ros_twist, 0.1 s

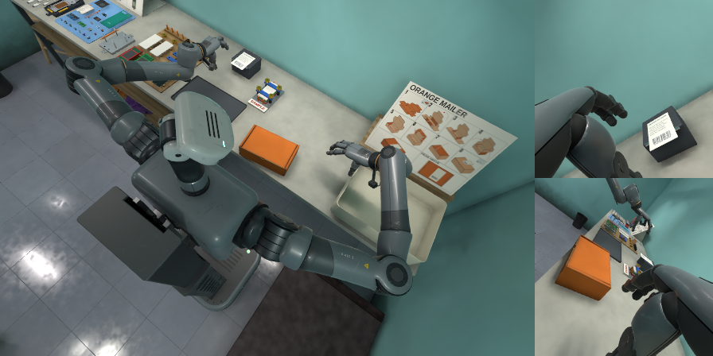R 525 -255 967, 6 25 -97, 17 95 26, 96, tips 16 -13 122, 29 106 124, 6 107 125, -18 107 121. L 634 450 998, 47 7 -88, -87 -15 -47, 84, tips 17 3 124, 28 -98 125, 6 -98 125, -13 -40 66. Base. Camera -78 -239 1775, 41 19 -89, 58 -81 10

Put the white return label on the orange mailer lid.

right_twist: {linear: {x: 0.000, y: 0.000, z: 0.000}, angular: {x: 0.00, y: 0.00, z: 0.00}}
right_gripper: {position: 0.096}
right_thumb: {thumb_x: 0.000, thumb_y: 0.000, thumb_z: 0.000}
right_index: {index_x: 0.000, index_y: 0.000, index_z: 0.000}
right_middle: {middle_x: 0.000, middle_y: 0.000, middle_z: 0.000}
right_ring: {ring_x: 0.000, ring_y: 0.000, ring_z: 0.000}
left_twist: {linear: {x: 0.046, y: 0.004, z: -0.036}, angular: {x: 0.00, y: 0.01, z: -0.05}}
left_gripper: {position: 0.068}
left_thumb: {thumb_x: 0.000, thumb_y: -0.100, thumb_z: 0.008}
left_index: {index_x: -0.005, index_y: 0.043, index_z: 0.007}
left_middle: {middle_x: 0.000, middle_y: 0.039, middle_z: 0.001}
left_ring: {ring_x: 0.000, ring_y: 0.000, ring_z: -0.021}
cmd_vel: {linear: {x: 0.000, y: 0.000}, angular: {z: 0.00}}
